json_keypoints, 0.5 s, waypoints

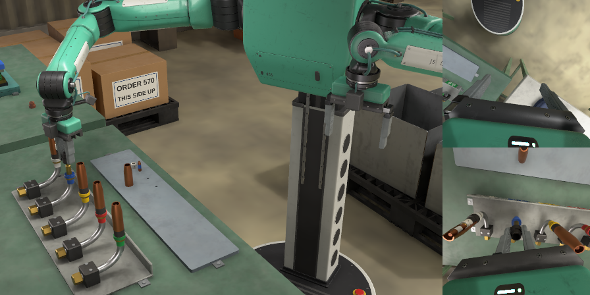R 592 -449 150, 0 0 -100, 14 99 0, 24. L 426 281 331, 0 0 -100, 0 100 0, 110. Base. Camera 1501 606 884, -75 -47 -47, -52 85 -1
{"right": {"points": [592.4, -448.9, 269.9, 589.0, -470.9, 150.0, 594.9, -427.5, 149.8]}, "left": {"points": [425.9, 280.9, 451.1, 425.7, 346.0, 331.2, 425.8, 216.0, 331.0]}, "base": [0.0, 0.0, 0.000]}

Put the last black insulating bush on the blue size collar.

{"right": {"points": [592.1, -448.8, 258.0, 590.4, -459.1, 138.0, 593.2, -439.3, 137.9]}, "base": [0.0, 0.1, 0.000]}
